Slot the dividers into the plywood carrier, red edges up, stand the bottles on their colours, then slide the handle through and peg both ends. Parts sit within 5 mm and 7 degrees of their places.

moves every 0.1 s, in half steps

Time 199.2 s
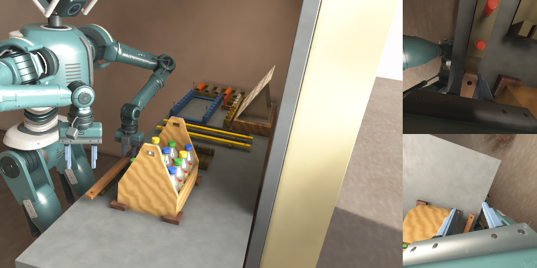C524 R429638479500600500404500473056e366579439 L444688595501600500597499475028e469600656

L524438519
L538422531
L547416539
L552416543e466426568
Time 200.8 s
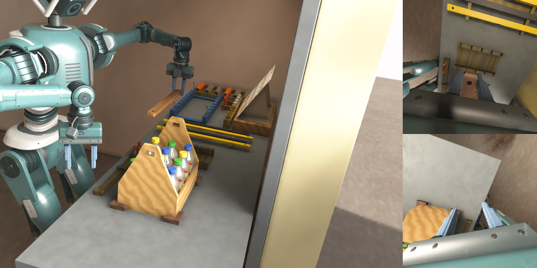C524 R429638479500600500404500473056e366578439 L487625637501600500597499475028e439572694

L561440569
L563446570
L564456572
L565482573
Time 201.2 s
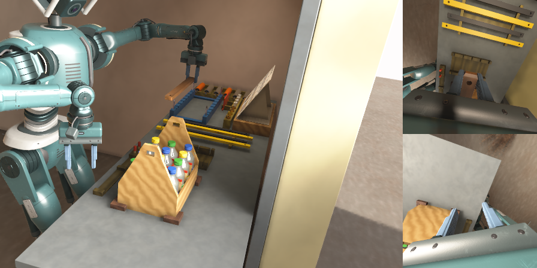C524 R429638479500600500404500473056e366579439 L501613652501600500597499475028e439570693

L563522570
L550562556
L532588537
L518594521501500498500e505514498
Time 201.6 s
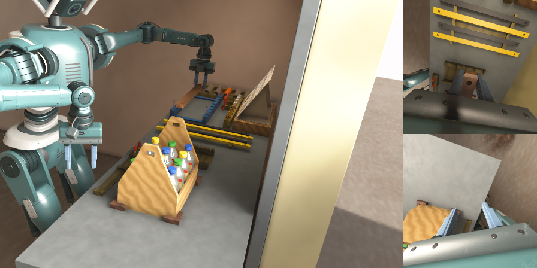C524 R429638479500600500404500473056e366579439 L512626665500600500597500475028e442572691

L509584509
L504562502
L500542500500500500500
L500522500
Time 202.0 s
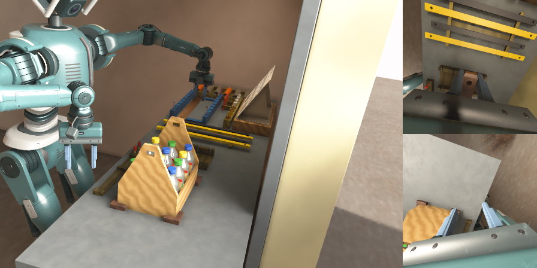C524 R429638479500600500404500473056e366579439 L513638666501600501597499475028e443574691

L498508499
hold
hold
hold
L498502492497500501500
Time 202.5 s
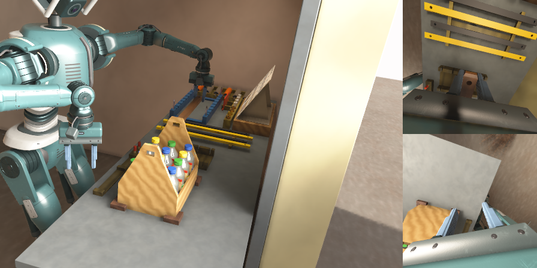C524 R429638479500600500404500473056e366579439 L512639665501600501597499475028e443574691

L495504484
L494504477
L493502474498500499500
L493502474
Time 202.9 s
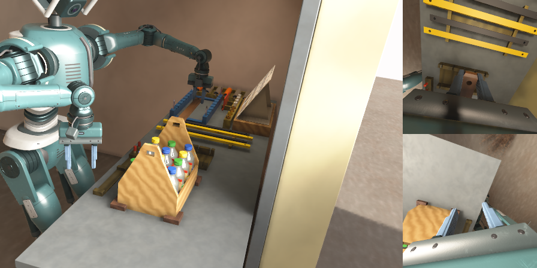C524 R429638479500600500404500473056e366579439 L511639660501600500597499475028e443574691

L492500477497500501500
L494498481
L495498484
L498500490
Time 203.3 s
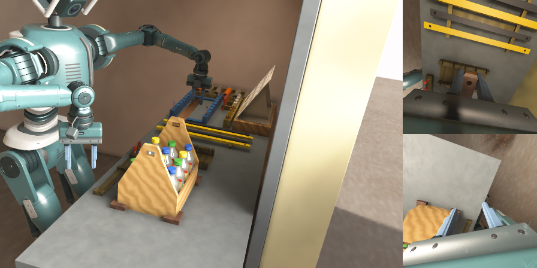C524 R429638479500600500404500473056e366579439 L510639657501600500597499475028e444574690

hold
hold
hold
L495498488
L492498473
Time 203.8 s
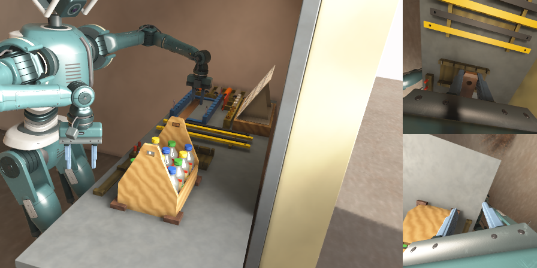C524 R429638479500600500404500473056e366579439 L510640656501600500597499475028e444574690

L487500448
L482500427
L479500416e525488479
L480498415e527482476
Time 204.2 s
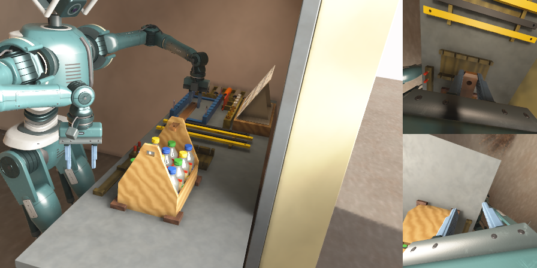C524 R429638479500600500404500473056e366579439 L507640644501600500597499476028e448573687

L478498414
L478500414
L478500414
L479498412
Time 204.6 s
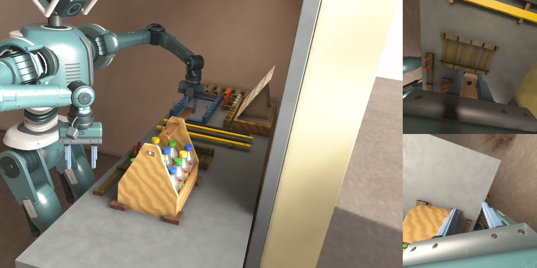C524 R429638479500600500404500473056e366579439 L502639623501600500597499476028e455570680

L479498412
L478500414e536486449
L479500421
L483498430
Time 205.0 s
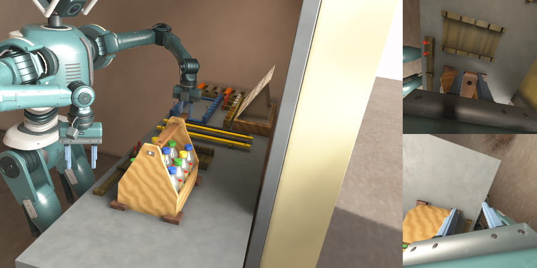C524 R429638479500600500404500473056e366579439 L497639605501600500597499476028e463568669

L486498450
L491500470
L496500486
hold
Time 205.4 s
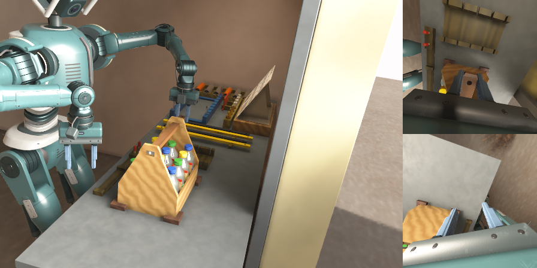C524 R429638479500600500404500473056e366579439 L495639597501600500597499476028e466568664

hold
hold
L499500493
L497500485
L495500479
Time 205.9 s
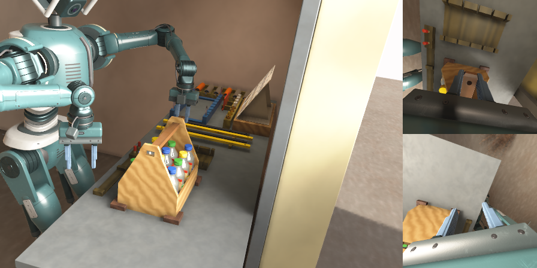C524 R429638479500600500404500473056e366579439 L495639596501600500597499475028e467568663

L493500478
L494500477
L493500474498500499500
L492500468
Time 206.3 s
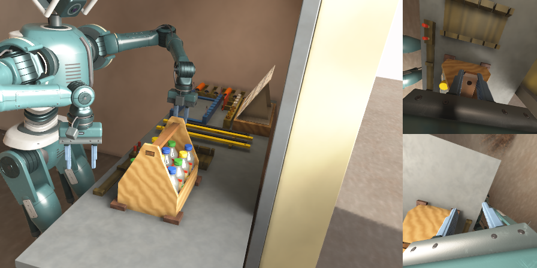C524 R429638479500600500404500473056e366579439 L494640591502600500597498476028e468567659

L491500466
L493500471
L494500481
L498498490
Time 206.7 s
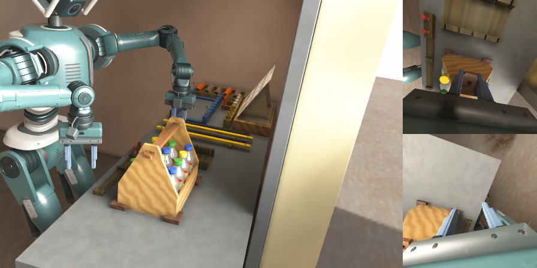C524 R429638479500600500404500473056e366579439 L492640585502600500597498476028e470567654

hold
hold
L500500500
L500500500500500500510
L500500500500500500508
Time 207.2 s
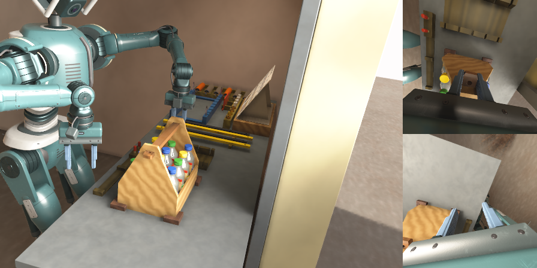C524 R429638479500600500404500473056e366579439 L492640585502600500597498475030e470567654

hold
hold
L500498500
L500488500
L501472503
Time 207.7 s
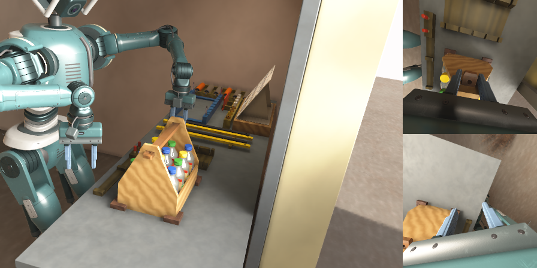C524 R429638479500600500404500473056e366579439 L492639585502600500597498475036e470567654

L497448505
L489436512e484464517
L469462533
L449500554
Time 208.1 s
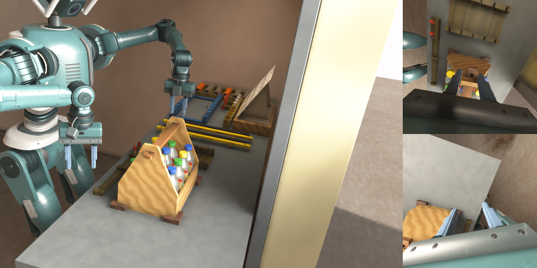C524 R429638479500600500404500473056e366579439 L489628588502600500597498475036e467561659

L438536558
L437558550
L437570541
L437574537
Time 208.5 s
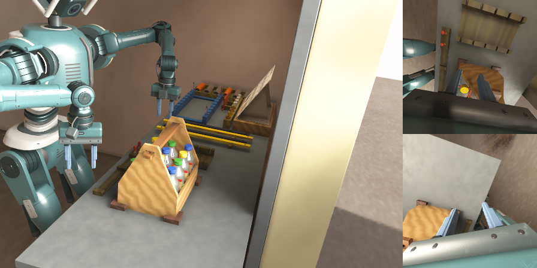C524 R429638479500600500404500473056e366579439 L475639599502600499597498475036e462567671

L438574535
L439574533e488528523
L438576531
L439578529
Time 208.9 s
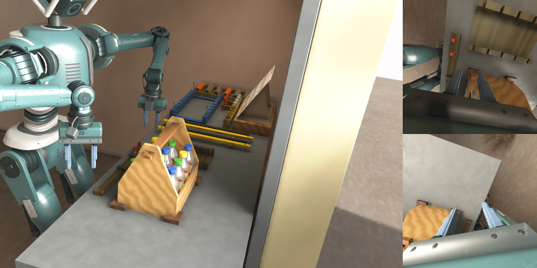C524 R429638479500600500404500473056e366579439 L462655606502600499597498475036e459574676

L442578528e490554515
Re500502500 L447574526502502501500e486558518
L457564522e486554518
L468552517e484546517
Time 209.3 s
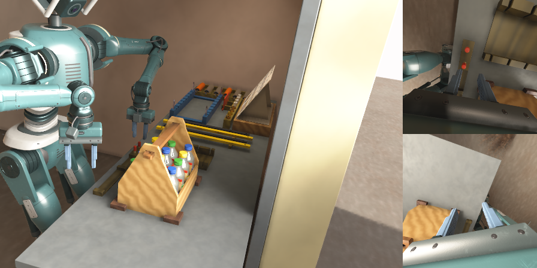C524 R429638479500600500404500473056e366579439 L451671611501600499597499475036e456586679

L478538511
L490524506
L496512503
hold
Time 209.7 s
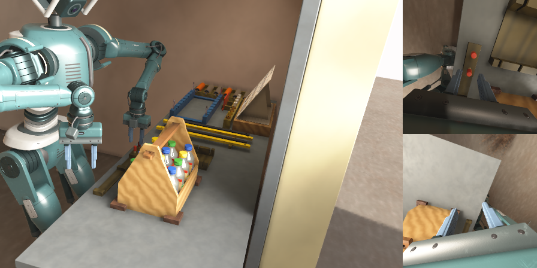C524 R429638479500600500404500473056e365579439 L448677613501600499597499475036e455590680

hold
hold
L500516500
L498532499499498502500
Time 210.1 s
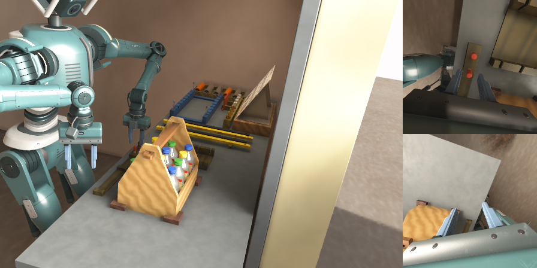C524 R429638479500600500404500473056e366579439 L448679613501600500597499475036e455591680

L498538499
L500532500
L500518500
L500506500
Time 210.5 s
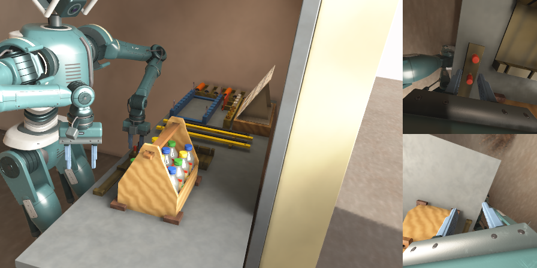C524 R429638479500600500404500473056e366579439 L448685613500600499597500476036e456595678

hold
hold
L500500500500500500464
hold
hold
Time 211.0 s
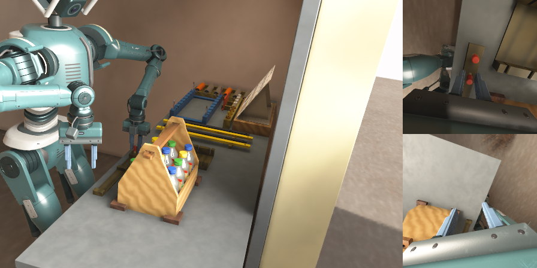C524 R429638479500600500404500473056e366579439 L448685613500600499597499476019e456595678

hold
hold
hold
L500492500
L500480500
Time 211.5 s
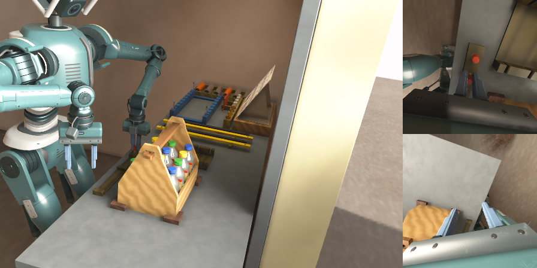C524 R429638479500600500404500473056e366579439 L448684613500600499597500476012e456594678

L503460499
L505438498
L518422491
L537416481e506452501
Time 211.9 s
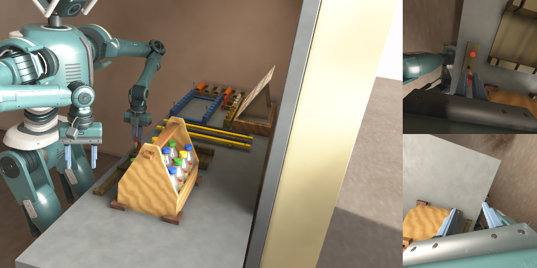C524 R429638479500600500404500473056e366579439 L449672612501600499597499476012e454589681

L553420472
L565428467
L569432464
L567430463
